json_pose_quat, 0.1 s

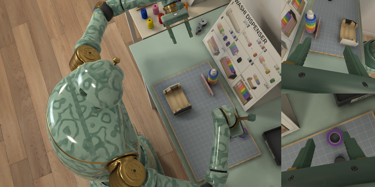R 573 -171 76, 47 -8 -88, -16 -99 0, 56. L 500 262 199, 0 -82 -57, -100 0 1, 66. Base. Camera 189 -494 1469, 3 42 -91, 92 -36 -13
{"right": {"position": [0.573, -0.171, 0.076], "rotation": [0.019, 0.966, -0.080, 0.243], "gripper": 0.056}, "left": {"position": [0.500, 0.262, 0.199], "rotation": [0.331, 0.629, -0.623, 0.327], "gripper": 0.066}, "base": [0.000, 0.000, 0.000]}

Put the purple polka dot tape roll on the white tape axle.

{"right": {"position": [0.572, -0.183, 0.070]}, "left": {"position": [0.500, 0.263, 0.199]}}
